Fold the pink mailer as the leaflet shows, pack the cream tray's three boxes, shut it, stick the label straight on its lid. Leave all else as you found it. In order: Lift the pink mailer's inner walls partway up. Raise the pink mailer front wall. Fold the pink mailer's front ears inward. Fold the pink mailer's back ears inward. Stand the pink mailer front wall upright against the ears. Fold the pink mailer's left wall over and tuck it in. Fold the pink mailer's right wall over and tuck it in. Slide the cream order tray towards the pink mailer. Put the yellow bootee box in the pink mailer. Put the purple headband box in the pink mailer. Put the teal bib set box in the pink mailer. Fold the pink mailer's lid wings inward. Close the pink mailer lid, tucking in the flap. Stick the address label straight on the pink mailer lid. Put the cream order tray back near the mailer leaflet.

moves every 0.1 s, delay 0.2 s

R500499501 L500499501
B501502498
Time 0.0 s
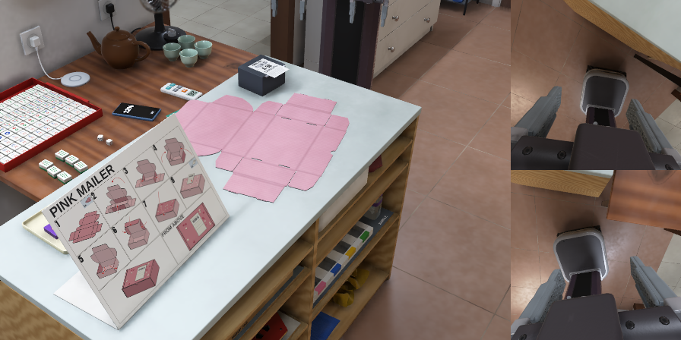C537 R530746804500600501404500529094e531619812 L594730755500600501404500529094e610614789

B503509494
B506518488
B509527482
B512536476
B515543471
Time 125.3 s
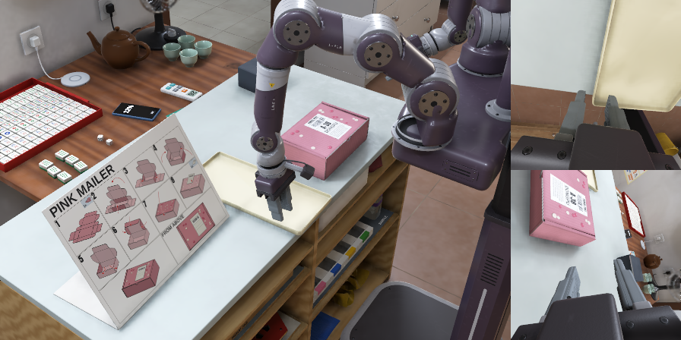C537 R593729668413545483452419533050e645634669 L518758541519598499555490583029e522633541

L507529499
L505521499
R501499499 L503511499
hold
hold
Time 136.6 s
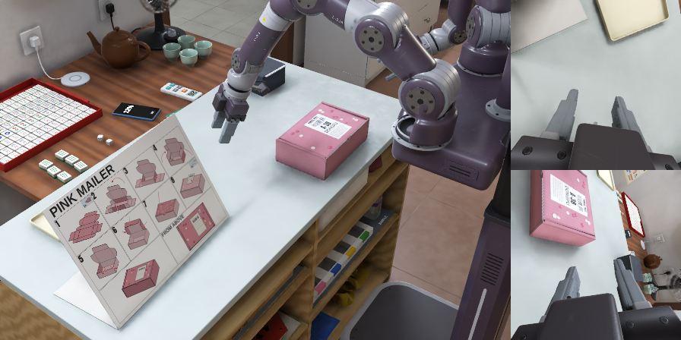C537 R593729668412545483452419533050e645634669 L482735598471596506473486595050e537623572

hold
hold
hold
L501499499
hold
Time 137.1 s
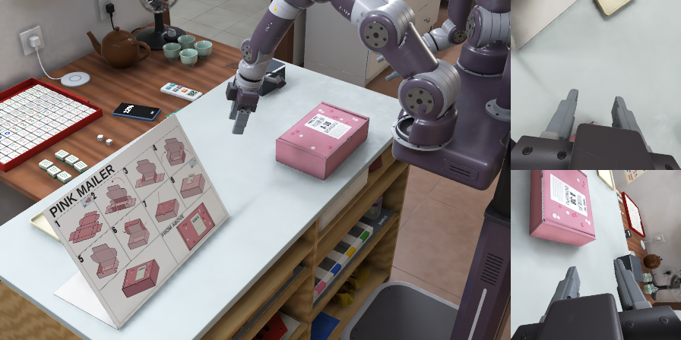C537 R593729668413546483452419533050e645634669 L488732599475597506483489598050e538622572

hold
hold
hold
hold
hold
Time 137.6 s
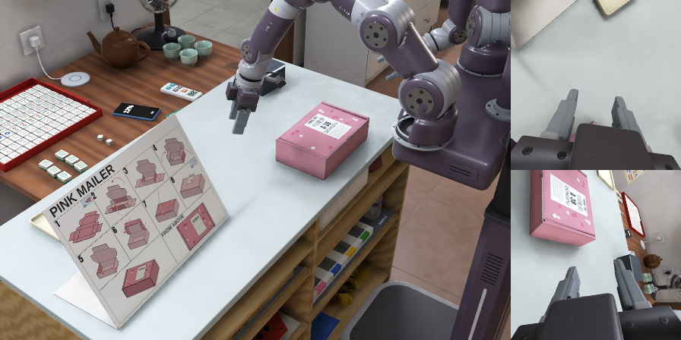C537 R593729668413545483452419533050e645634669 L488732600476597506483489598050e538622572

hold
hold
hold
hold
hold
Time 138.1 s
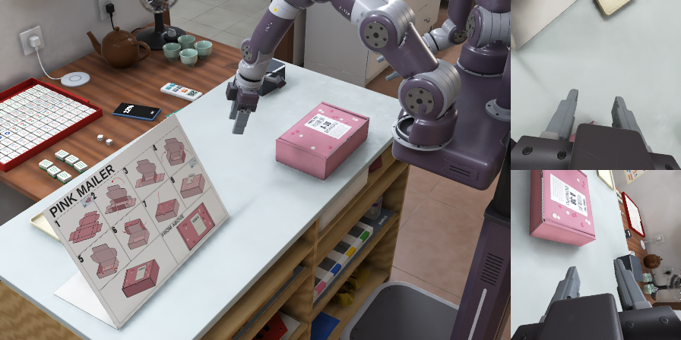C537 R593729668413545483452419533050e645634669 L488732599476597506483489598050e538622572

done
